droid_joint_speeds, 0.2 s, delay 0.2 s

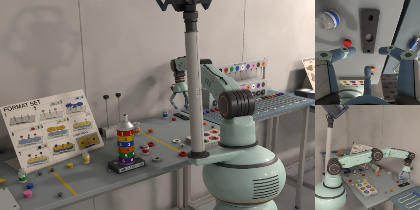R joints 4 63 30 -2 90 104, 631 -52 919, -21 -4 -98, -29 -95 10, 60, tips 0 -38 140, 32 19 140, -33 19 140. Torso joints 269. Base. Camera -1315 816 1539, 90 -33 -27, -35 -94 -2

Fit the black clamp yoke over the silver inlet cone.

[0.00, 0.01, -0.01, 0.00, 0.00, 0.00, 0.58, 0.000, 0.000, 0.000, 0.000, 0.000, 0.000, 0.000, 0.000, 0.000, 0.000, 0.000, 0.000, 0.00]
